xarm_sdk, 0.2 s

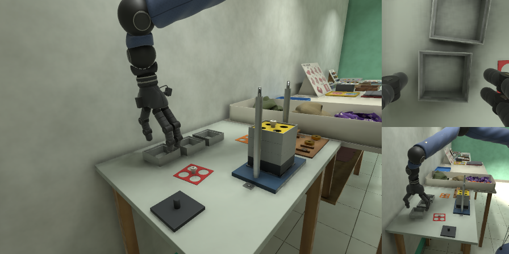R 963 -216 71, -5 -10 -99, -91 41 0, 108, tips 0 -66 177, 15 65 179, -15 65 178. Camera 657 305 286, 34 -90 -29, -94 -33 -6
arm.set_servo_cartesian([963.3, -215.8, 70.5, 179.9, -6.2, -114.3])
arm.set_gripper_position(603)
arm.move_thumb(0.0, -66.1, 177.1)
arm.move_index(15.2, 64.6, 178.6)
arm.move_middle(-15.2, 64.5, 178.4)

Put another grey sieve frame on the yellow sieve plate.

arm.set_servo_cartesian([963.0, -214.5, 62.0, 179.8, -6.2, -114.1])
arm.set_gripper_position(553)
arm.move_thumb(0.0, -60.1, 177.1)
arm.move_index(15.2, 60.6, 178.6)
arm.move_middle(-15.2, 60.5, 178.4)
